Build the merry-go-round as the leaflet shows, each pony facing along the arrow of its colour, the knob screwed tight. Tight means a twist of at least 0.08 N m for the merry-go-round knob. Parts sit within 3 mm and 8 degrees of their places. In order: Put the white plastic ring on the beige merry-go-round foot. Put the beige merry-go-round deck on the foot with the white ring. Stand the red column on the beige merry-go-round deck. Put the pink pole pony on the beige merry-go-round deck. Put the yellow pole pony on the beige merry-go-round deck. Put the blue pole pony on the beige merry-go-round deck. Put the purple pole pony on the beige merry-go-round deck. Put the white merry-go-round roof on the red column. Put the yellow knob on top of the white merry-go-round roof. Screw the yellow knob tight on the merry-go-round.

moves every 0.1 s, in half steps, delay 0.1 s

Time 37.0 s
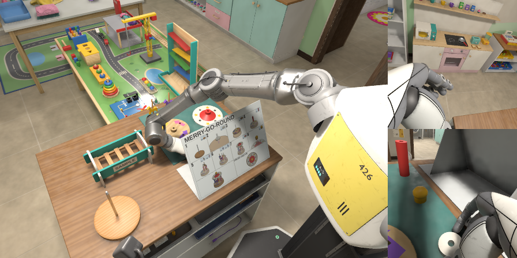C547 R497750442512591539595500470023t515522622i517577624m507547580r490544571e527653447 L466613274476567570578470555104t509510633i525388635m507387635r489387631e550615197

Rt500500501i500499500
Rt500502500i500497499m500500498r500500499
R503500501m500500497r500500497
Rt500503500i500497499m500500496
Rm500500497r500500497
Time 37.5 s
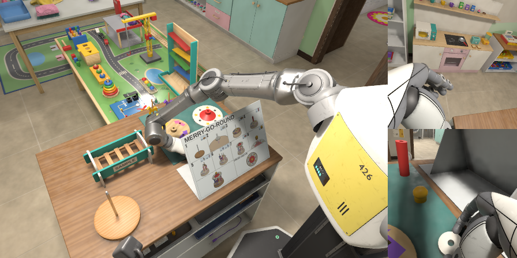C547 R497750442512591539595500470021t515524622i517575623m507547578r489544569e527653447 L466613274476567570578470555104t509510633i525388635m507387635r489387631e550615197

Rm500500497r500501497
hold
hold
R504478500
R502454499
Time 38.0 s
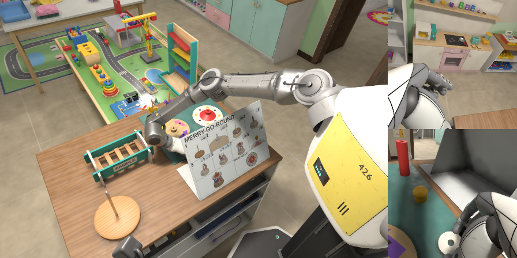C547 R497748442512591539595500470021t515524622i517575623m507547574r489545566e528652448 L466613274476567570578470555104t509510633i525388635m507387635r489387631e550615197

R497428497500498500500
R491414493500492500500
R470426484500482500500
R451450472502470499500
R442466467501464497500
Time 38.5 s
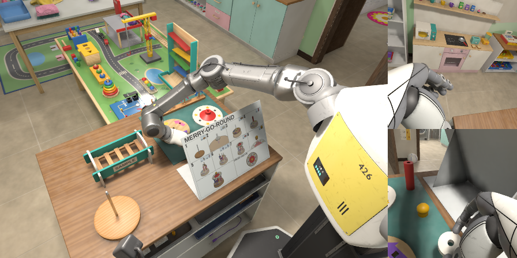C547 R492732440507592539598501480021t515524622i517575623m507547574r489545566e524641450 L466613274476567570578470555104t509510633i525388635m507387635r489387631e550615197

R443472464501464497500
R447474463500464500500
R450472464501464502500
R453472462501464502500
R455472462501464502500
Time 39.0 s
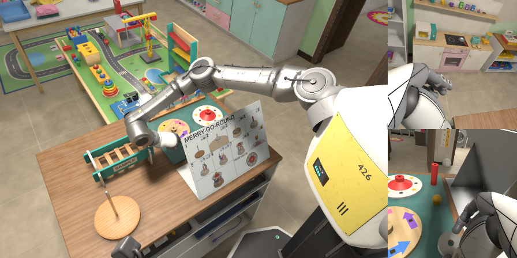C547 R476725430494591540599500514021t515524622i517575623m507547574r489545566e515637440 L466613274476567570578470555104t509510633i525388635m507387635r489387631e550615197

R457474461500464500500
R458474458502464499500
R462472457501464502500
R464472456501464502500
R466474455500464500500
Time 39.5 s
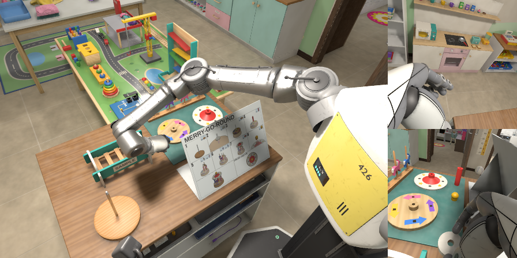C547 R464718419481591536588500547021t515524622i517575623m507547574r489545566e508632431 L466613274476567570578470555104t509510633i525388635m507387635r489387631e550615197

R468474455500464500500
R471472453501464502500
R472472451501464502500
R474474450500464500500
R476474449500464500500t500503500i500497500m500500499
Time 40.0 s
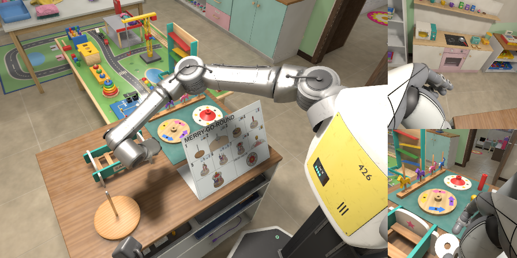C547 R455711406470591527567500574018t516526622i518573623m507547574r489545566e504626424 L466613274476567570578470555104t509510633i525388635m507387635r489387631e550615197

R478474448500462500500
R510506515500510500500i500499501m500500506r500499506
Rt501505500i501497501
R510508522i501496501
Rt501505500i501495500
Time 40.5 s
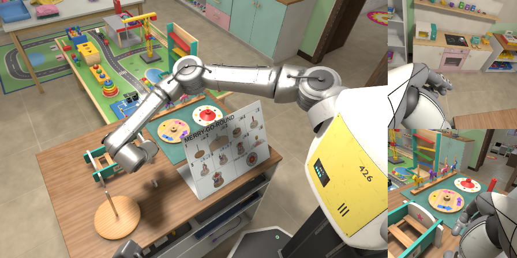C547 R453710403468591525563500578012t516530622i518570624m507547579r490544571e503626424 L466613274476567570578470555104t509510633i525388635m507387635r489387631e550615197

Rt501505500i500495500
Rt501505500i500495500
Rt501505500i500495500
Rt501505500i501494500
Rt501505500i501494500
